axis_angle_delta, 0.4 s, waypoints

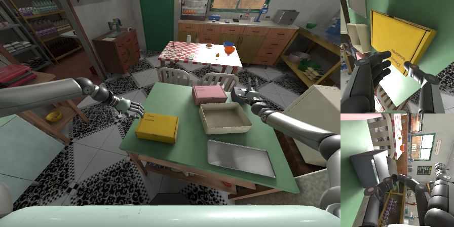R 805 -567 140, 96 -22 -19, 19 -4 98, 0, tips 0 -7 144, 23 87 141, 0 6 146, -23 83 143. L 578 186 136, 5 -66 -75, -4 75 -66, 28, tips 0 24 145, 23 -22 147, 0 -22 146, -23 -22 146. Base. Head 0 49. Camera 133 -1 660, 66 0 -75, 0 -100 0

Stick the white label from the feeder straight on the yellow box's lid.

right position: -2.8 7.4 1.7; rotation: -0.12 -0.90 0.43 4.4; thumb: 0.0 0.7 -0.3; index: 0.0 -0.6 0.3; middle: 0.0 -1.5 -0.7; ring: 0.0 -0.4 0.2
left position: 0.0 0.0 0.0; rotation: -0.72 0.65 -0.23 0.1; thumb: 0.0 -0.1 0.0; index: 0.0 0.0 0.0; middle: 0.0 0.0 0.0; ring: 0.0 0.1 0.0
base: 0.0 0.0 0.0
head: 0.1 0.0
